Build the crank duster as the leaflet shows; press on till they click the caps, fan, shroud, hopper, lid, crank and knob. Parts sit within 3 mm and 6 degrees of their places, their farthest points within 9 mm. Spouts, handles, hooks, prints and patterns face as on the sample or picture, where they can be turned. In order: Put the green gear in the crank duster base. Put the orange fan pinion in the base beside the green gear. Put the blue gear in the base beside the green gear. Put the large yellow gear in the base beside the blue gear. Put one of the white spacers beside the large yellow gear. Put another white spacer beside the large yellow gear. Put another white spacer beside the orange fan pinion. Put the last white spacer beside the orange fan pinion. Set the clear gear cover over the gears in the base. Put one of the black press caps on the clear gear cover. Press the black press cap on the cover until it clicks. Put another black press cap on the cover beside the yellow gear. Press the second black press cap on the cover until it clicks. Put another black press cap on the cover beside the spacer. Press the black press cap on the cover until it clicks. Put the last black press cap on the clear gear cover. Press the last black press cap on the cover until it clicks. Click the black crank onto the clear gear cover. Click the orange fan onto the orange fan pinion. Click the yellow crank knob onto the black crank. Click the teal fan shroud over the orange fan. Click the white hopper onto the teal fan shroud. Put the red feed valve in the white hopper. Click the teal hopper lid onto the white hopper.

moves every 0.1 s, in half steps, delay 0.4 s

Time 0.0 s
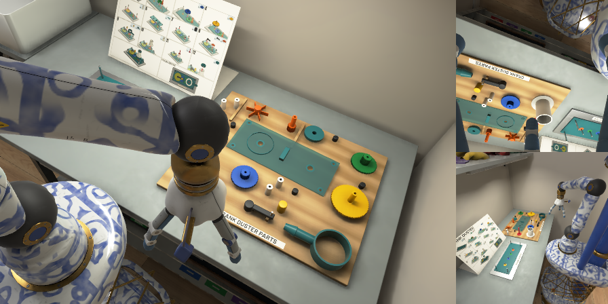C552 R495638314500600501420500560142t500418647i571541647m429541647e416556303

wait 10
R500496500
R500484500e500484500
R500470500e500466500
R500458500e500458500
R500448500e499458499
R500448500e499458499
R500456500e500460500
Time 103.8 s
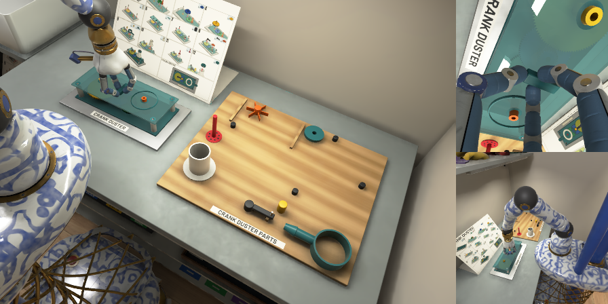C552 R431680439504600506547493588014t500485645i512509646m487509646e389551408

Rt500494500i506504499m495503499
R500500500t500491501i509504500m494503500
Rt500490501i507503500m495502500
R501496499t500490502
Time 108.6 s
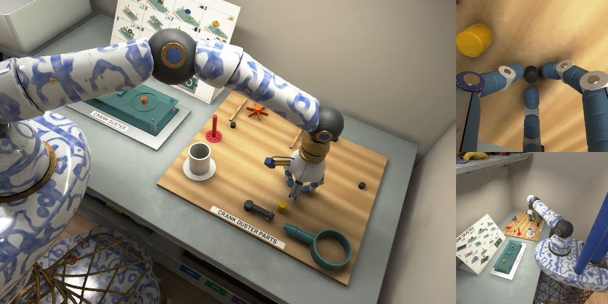C552 R556691368501600501546499589024t500482647i518510647m482510647e480600376

Rt500502500i499500500m505497500
Rt500503498i496497498m504498498
Rt500504497i495496497m505497497
Rm504498497
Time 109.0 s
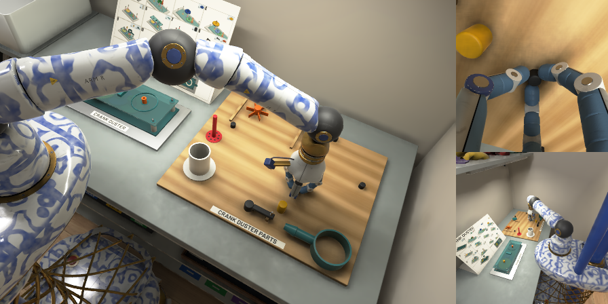C552 R556692368501600501546499589013t500489647i514508647m486508647e480600376

Ri495497497
hold
hold
R499482501
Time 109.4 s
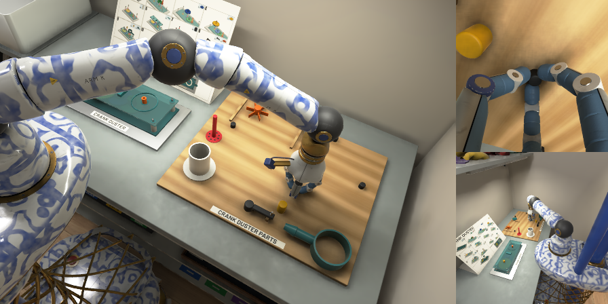C552 R556692368501600501546499589011t500490647i514508647m487508647e480600376

R493462504
R477440511e479446530
R460428519e466428542
R439434532e451416550
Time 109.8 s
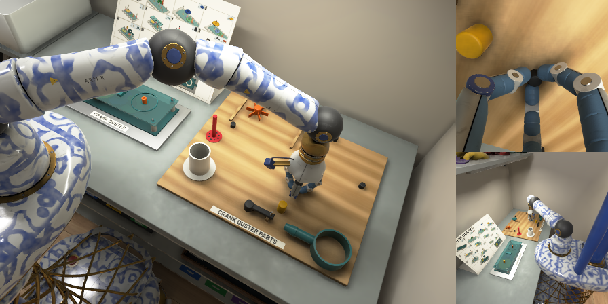C552 R556691368501600501546499589011t500490647i513508647m487508647e480600376

R423448539e443418553
R413460546e436424552
R410474546e433434546
R406482547e432442542
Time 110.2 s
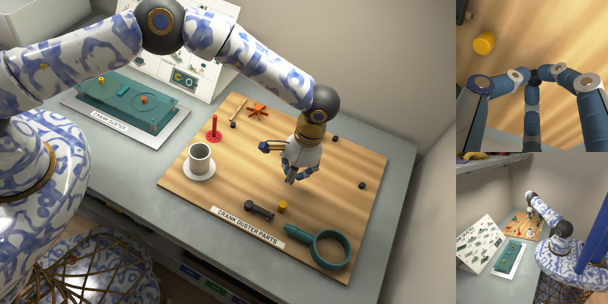C552 R550678371502600501546498589011t500490647i513508647m487508647e475588381

R405488549e432448536
R406494547e433456532
R406498547e433460529
R406500547e433464523
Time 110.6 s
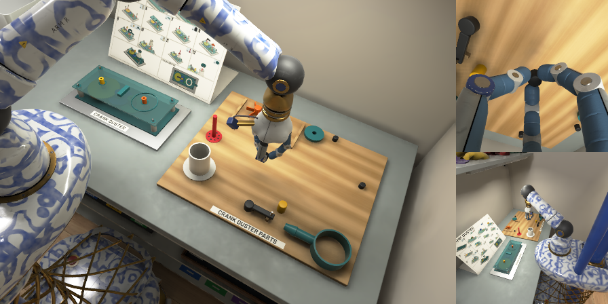C552 R531670381502600501546498589011t500490647i513508647m487508647e461571392

R408500549t500503499i495498498e433466518
R408500549e433468515
R406498547e433472512
R406498547e432474508
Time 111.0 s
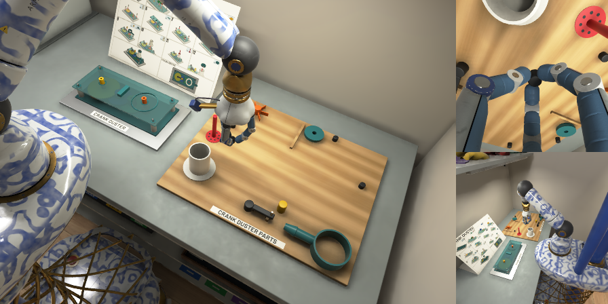C552 R510669391502600501546498589011t500490647i513508647m487508647e445560399

R409500547e435478505
R409500547e433480504
R406498547e434482501
R408500546e434484498
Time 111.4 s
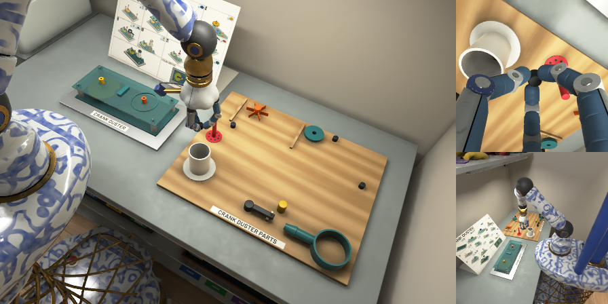C552 R489669401501600501546499589012t500490647i513508647m486508647e430552402

R409500547e436488495
R409500547e436490495
R409498547e438492494
R409498547e438494491
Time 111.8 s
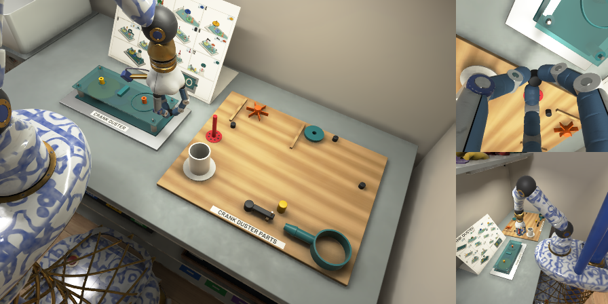C552 R468669412501600501546499589012t500490647i513508647m486508647e414547403

R406500547e438498491
R408500546e441500491
R409498547e442502490
R409498547e442506490
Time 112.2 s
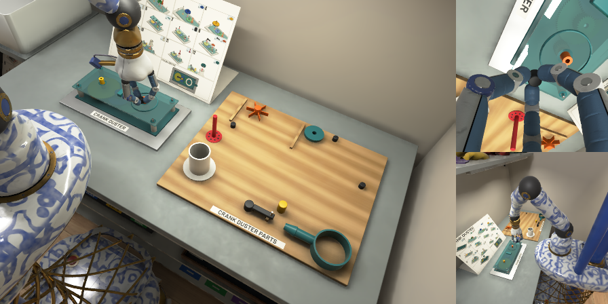C552 R447669422501600500546499589012t500490647i513508647m486508647e399545401

R409500547e444508491
R409500547e446510491
R410500546e448514492
R418506545e453518498
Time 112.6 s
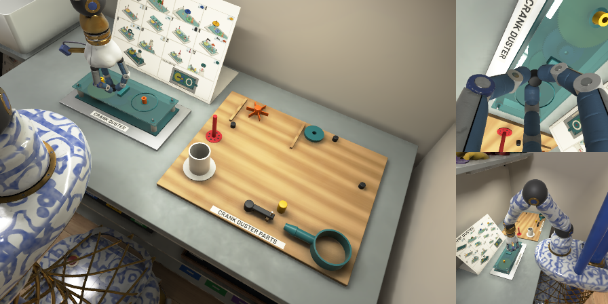C552 R426669432501600500546499589012t500490647i513508647m486508647e385545399

R432516536e465522504
R457530522e479524513
R483536508e494520520
R497522503e503510514
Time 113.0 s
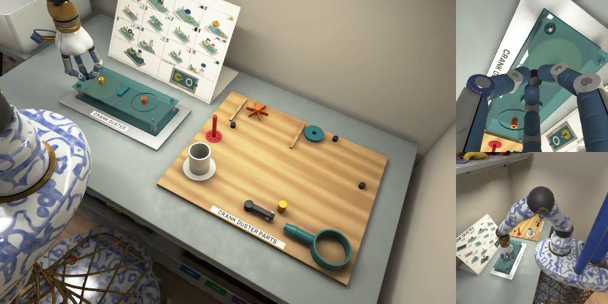C552 R406669442501600500546499589012t500490647i513508647m486508647e372547397

Re503502506
R501500499
hold
hold
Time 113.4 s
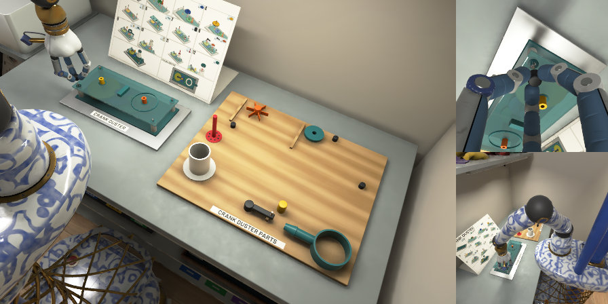C552 R398675446500600500546500589012t500490647i513508647m486508647e366553400

R499502496
R497506494
R499506496
R499504499
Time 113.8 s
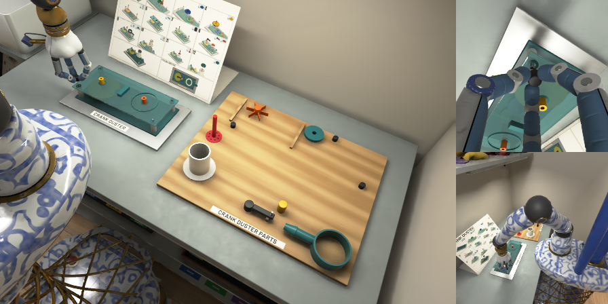C552 R398676446500600500546499589012t500490647i513508647m486508647e367553400

R500506500
R500508500
hold
hold
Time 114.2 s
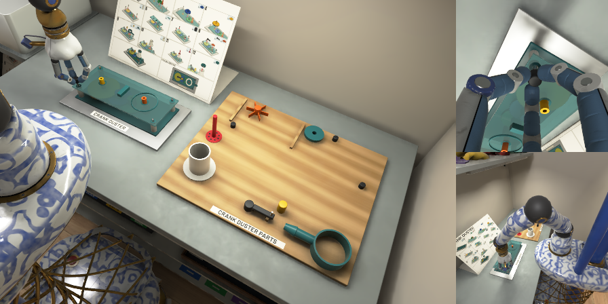C552 R397677446500600500546499589012t500490647i513508647m486508647e367553401

hold
R501500501
R501502501
R500506500
R500510500
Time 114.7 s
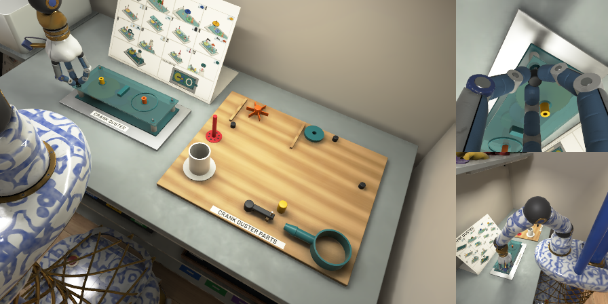C552 R397678446500600500546499589012t500490647i513508647m486508647e367554401

R500510500
R500510500
hold
hold
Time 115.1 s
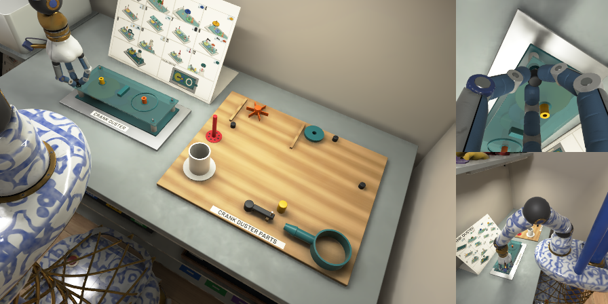C552 R397679446500600501546499589011t500490647i513508647m486508647e367554402

hold
R500502500t500501499i498499499m503499499
Rt500499500i499500500m501500500
Ri501501500m499501500
R500500500t500498500i502501500m498501500
R500494500t500498500i502501500m498501500
R501488501t500497500i503502500m497502500
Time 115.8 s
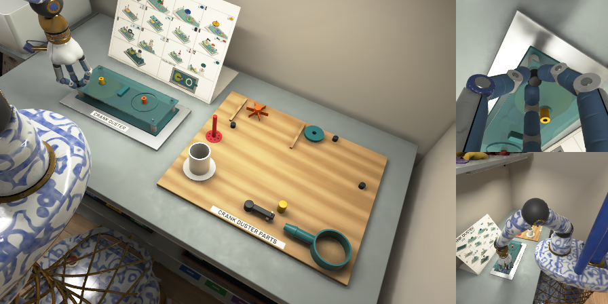C552 R397681446500600501546499589012t500489647i513508647m487508647e367555403

R503482503t500494500
R504478504i501500500m499500500
R504486504i499499500m501500500
R501496501
hold
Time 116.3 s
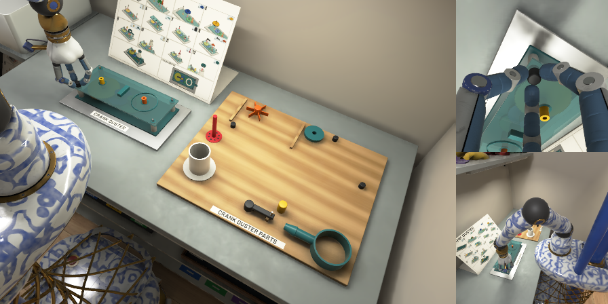C552 R397679446500600501546499589017t500486647i516509647m484509647e367555402

hold
R499500499501500501500t500506500i495497500m504497500
R497502497
Rt500506500i495497500m504497500
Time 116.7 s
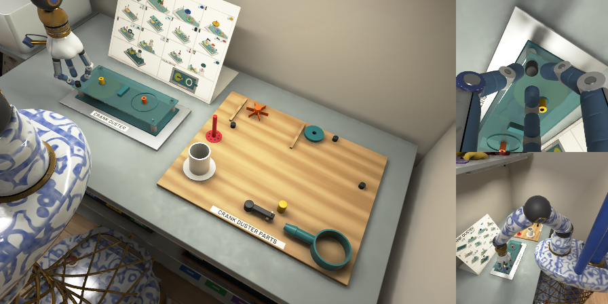C552 R398677447500600501546499589021t500481647i516509647m484510647e367553401

R500502500t500506500i495497500m505497500
R500504500t500506500i495497500m505497500
R500506500t500506500i495497500m505497500
R500512500t500505500i495497500m505497500
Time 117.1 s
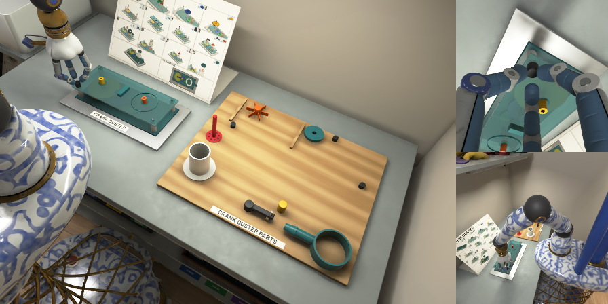C552 R398677446499600501546499589012t500486647i512507647m487507647e368553401

R500518500t500502499i498499499m504498499
R501526499t500507495i491494494m509495494
R501532499t500508495i489494493m510495493e497522517
Rt500509495i488494493m511494493
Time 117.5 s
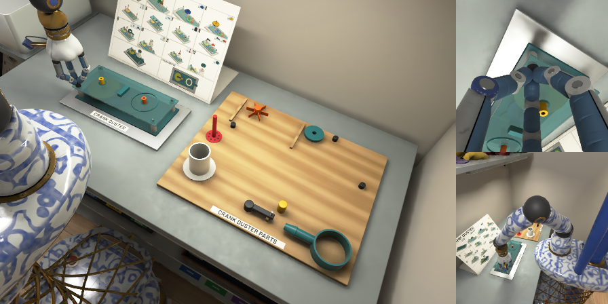C552 R397678446500600501546499589001t500493647i508505648m491505647e368553402

R500528497t500510495i487493493m512494493
R500518497t500511495i486492492m514493493
R500508497t500512494i485492491m515492492
R501506499i484491491m516491491
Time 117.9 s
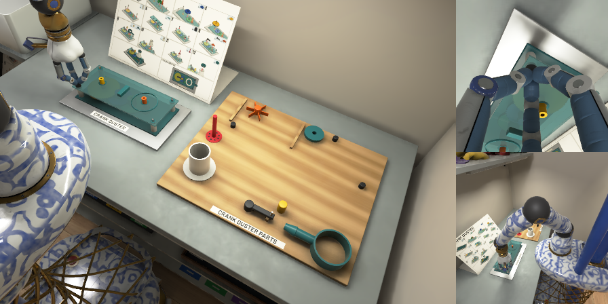C552 R398679447499600502546498589001t500493646i508504646m491504646e368554403

Rt500513493i483490489m517491490
Ri482490489m517490489
Rt500515492i481489488m518490488
R501504499
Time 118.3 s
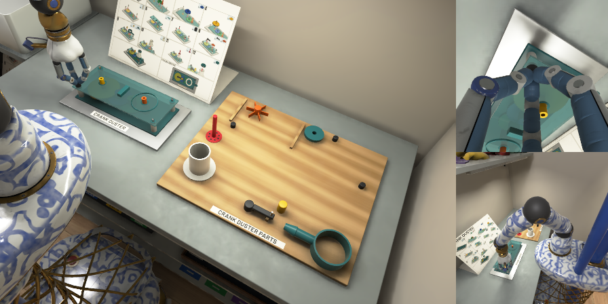C552 R398679446499600502546499589001t500493646i508505647m492505647e367554402

R510484496t500506495i489494492m511494492
R526462495t500490499i504503498m496503498
R555458488500508500500t500478501i517509500m482509501
R584472482500514500500t500479501i518510501m482510502
R598488480500518500500t500487501e542496520
R602498478499522499500i506504501e544506527
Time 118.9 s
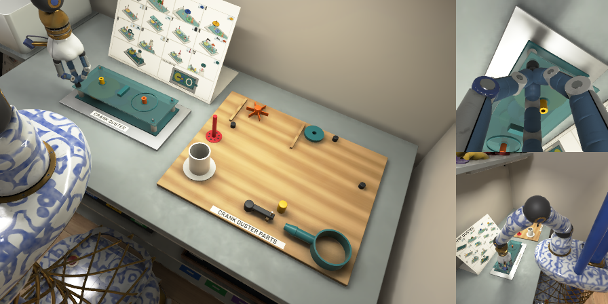C552 R399676446500600501546499589000t500494646i507504646m494504645e368553401

R605502478499526499500e549510530
R605502478500528500500e553514529
R602500478500528500500e553514529
R603500477499528499500e555518530
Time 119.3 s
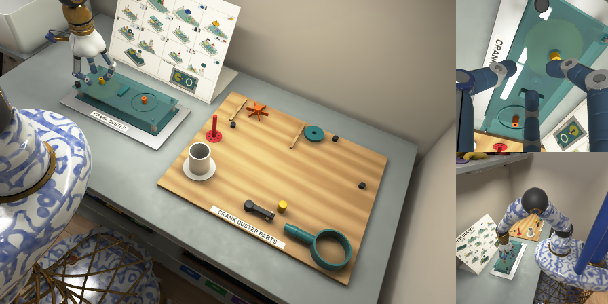C552 R418671442499600502556499583038t500472647i523513646m477513646e376549401

R603502480499528499500e556522529
R603502480500530500500e559526526
R605502478501532499500
R603502477500530497500
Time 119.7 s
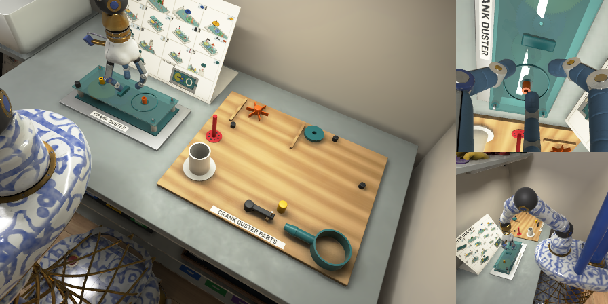C552 R441671438499600501572500569040t500472647i524514647m475514647e388552408

R603502477500530497500
R605502478500530500500
R605500478500528500500e571540515
R605502478500526497500e569542511
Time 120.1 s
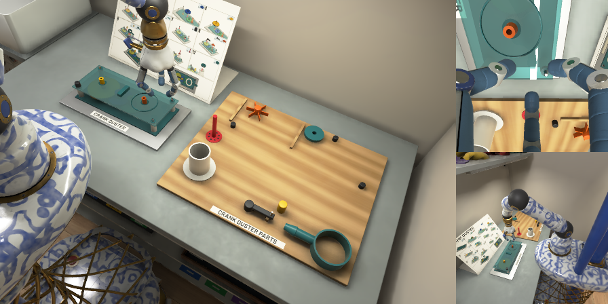C552 R465672434500600501586500551040t500472647i524514647m475514647e402557414

R603506480500524497500e574544504
R601512480501522499500e578546496
R595528480501518499500e578552494
R584544482501512499500e571558492
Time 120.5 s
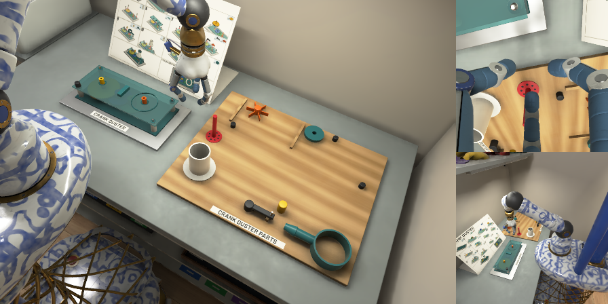C552 R488672429500600500595500530040t500472647i524514647m475514647e418565418

R554550489501506499500
R524544496
R508526500
hold
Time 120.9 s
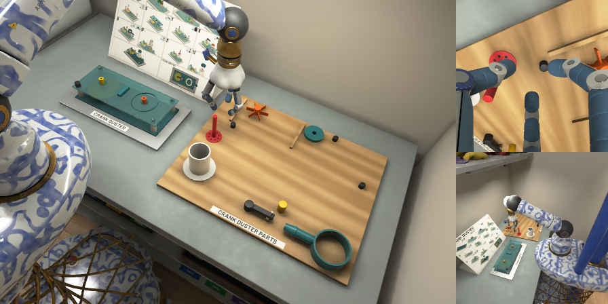C552 R510677425500600500599500516040t500472647i524514647m475514647e435576418

hold
hold
hold
R497512500499500499500t500503500i497498500m502499500
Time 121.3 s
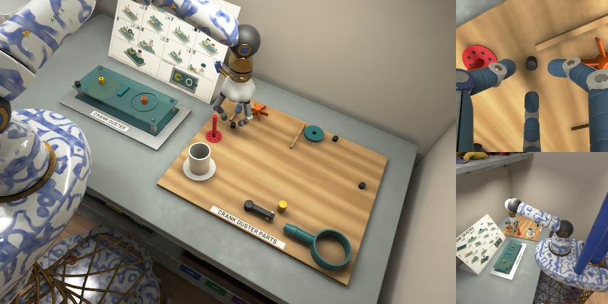C552 R516684424500600501599500514040t500472647i524514647m475514647e443585417

R497524500t500505500i496497500m504498500
R497530500t500505500i496497500m504498500
R500528500t500505500i495497500m504498500
R500520500t500505500i495498500m504498500
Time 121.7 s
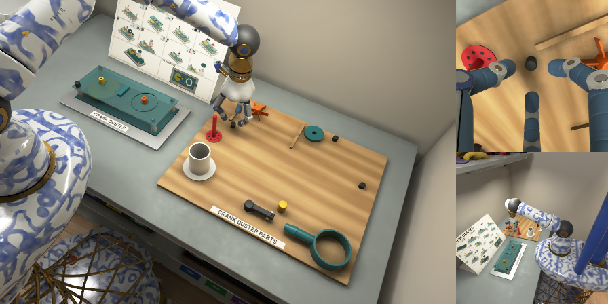C552 R516684424500600501599499514040t500472647i524514647m475514647e443584417

R500512500t500505500i495498500m504498500
R500506500t500505500i495497500m504497500
Rt500505500i495497500m504497500
Rt500505500i495497500m504497500
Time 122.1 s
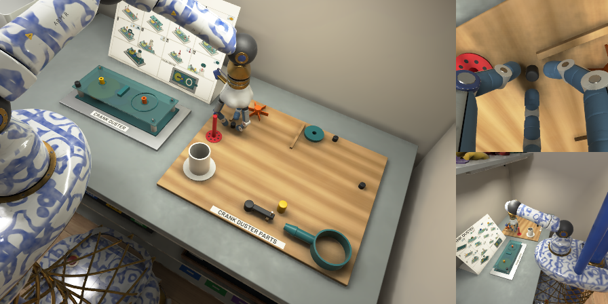C552 R515691424501600500599499514029t500478647i519511647m480512647e444588418

Rt500505500i495497500m505498500
Rt500505500i495497500m505498500
Rt500501499i498499499m501500499
R500498500t500504497i494496496m505497497
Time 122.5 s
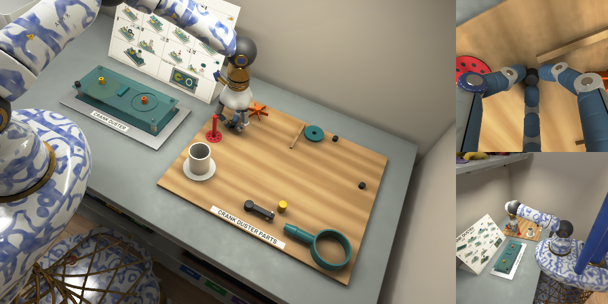C552 R515692424501600500599499514017t500484647i514508647m484509647e444589418

R497482500
R489464503t500504498
R466446514i496497498
R443440525e438450514
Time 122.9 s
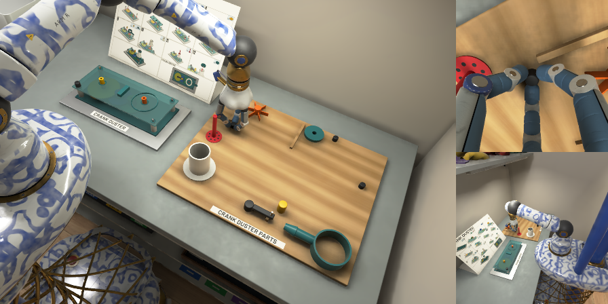C552 R515692424501600500599499514013t500486647i512507648m486508647e444589418

R422450535e422454518
R408464540e418458516
R401478542e416462512
R402486540e419470509
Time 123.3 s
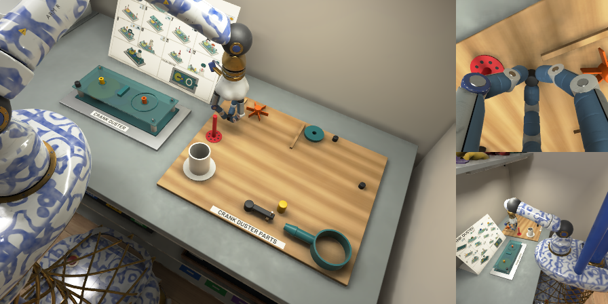C552 R510683426501600501599499514012t500487646i511506647m486507647e440582418

R403490542e421476505
R402492543i494498498e422480501
R402492543e422482498
R403490542e425484495
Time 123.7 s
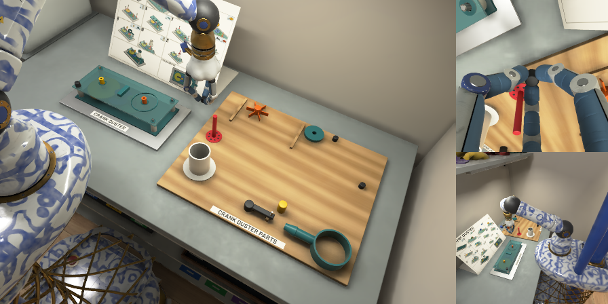C552 R489676434501600501599499514012t500487646i512506647m486507647e422573421

R402490543e427486491
R401492542e429488488
R403492542e434492487
R402490543e434494484
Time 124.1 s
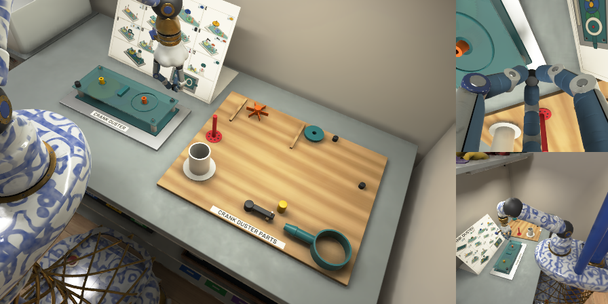C552 R467674443501600500599499514012t500487646i511507647m486507647e404568421

R401490544501500501500e435498482
R402492543e438500482
R403492542e444502483
R403492542e446506483
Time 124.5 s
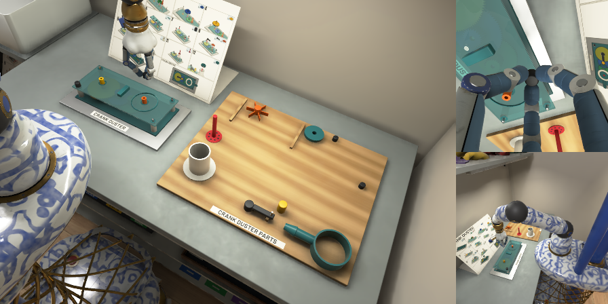C552 R445672452501600500599499514012t500487646i511507647m486507647e388565419

R411500537e453512487
R423510533
R453524521
R480536508
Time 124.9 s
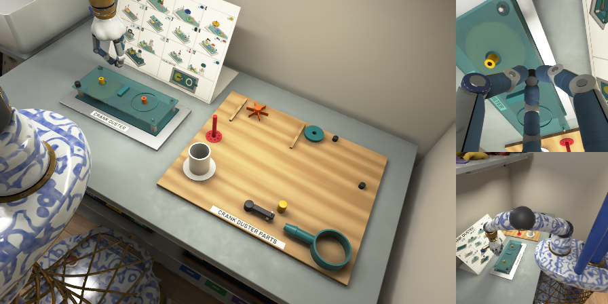C552 R423670462501600500599499514012t500487646i511507647m486508647e373565414

R496524501
hold
R501500499
Rt500503499i495498497m504496498
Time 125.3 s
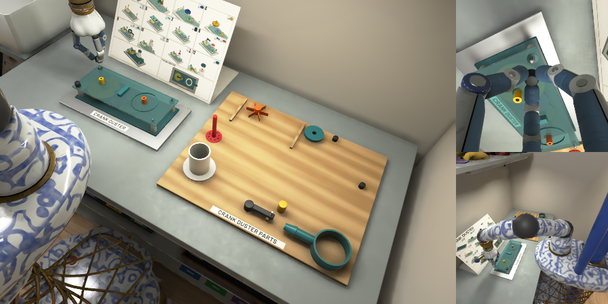C552 R409674467500600500599499514012t500487646i511507647m486508647e365568413

hold
R500502503
R500504506
R501504504
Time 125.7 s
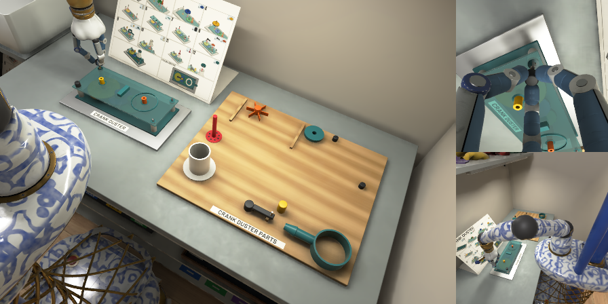C552 R409676467500600501599500514012t500487646i511507647m486508647e365570414

R501504501
R500506500
R500506500m506498497
R501504499
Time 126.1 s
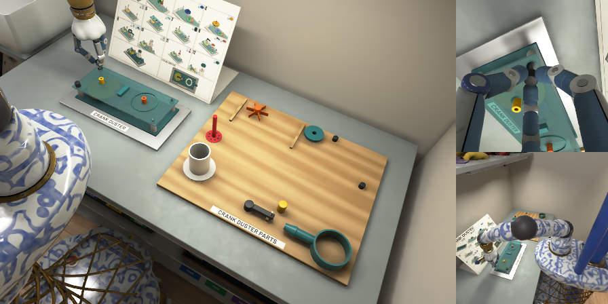C552 R409676468500600500599500514012t500486647i510507647m485506647e365570414

hold
hold
R500500500
hold
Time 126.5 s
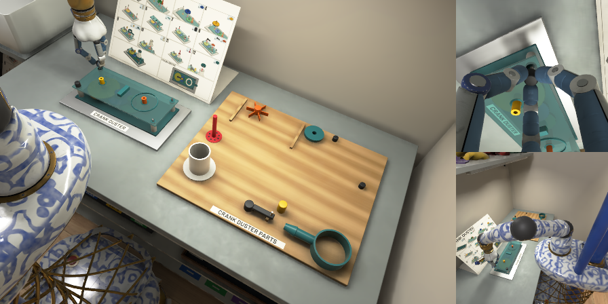C552 R409678468500600501599500514012t500486647i510507647m486507647e365571415

Ri497497499
R500502500
R500506500i497498498
R499512499
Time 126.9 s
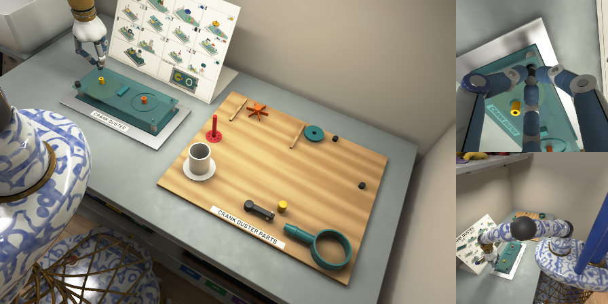C552 R409678468500600501599500514012t500486647i510507647m486507646e366571415

R499516499
R499518499
hold
hold
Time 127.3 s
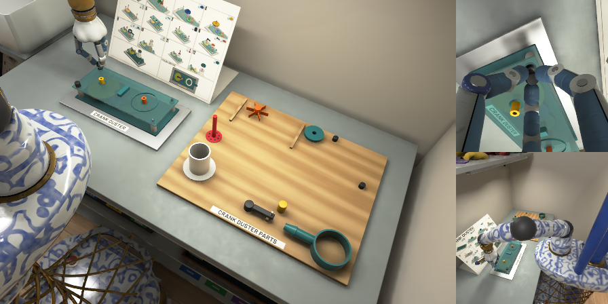C552 R409678468500600501599500514010t500487647i511506647m487507646e366571415

R501498499
hold
Ri497499499m503498499
R500500500t500501500i499500500m501499500
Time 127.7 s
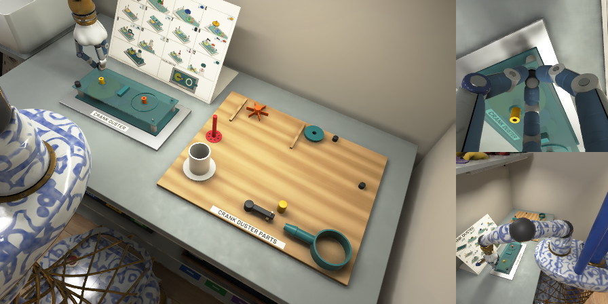C552 R409681468500600500599500514011t500487647i512507646m487507646e366573416

Rt500499500i501501500m499500500
Rt500498500i501501500m499501500
R500498500t500498500i502501500
R500492500t500497500i503502500m498501500
